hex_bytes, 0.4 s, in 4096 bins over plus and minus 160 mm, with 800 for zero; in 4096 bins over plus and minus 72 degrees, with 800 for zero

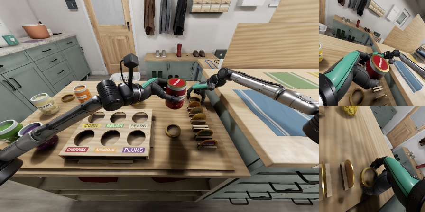R 217 405 510, 1 100 1, -72 0 69, 66, tips 15 5 124, 24 86 125, 6 87 125, -10 40 65, -21 39 58. L 57 229 328, 92 40 0, 0 0 -100, 65, tips 15 -9 124, 21 -88 125, 4 -89 125, -13 -87 121, -28 -83 109. Base. Head 0 30. Camera 433, 0 67 75, 100 0 0

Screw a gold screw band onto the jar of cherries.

8108016908018027D67957FF82B8008027D78008007D68008017FF7DF80A80E7EF8008008008008008007A6800800800800800800800800800800800800800800800800800800800800
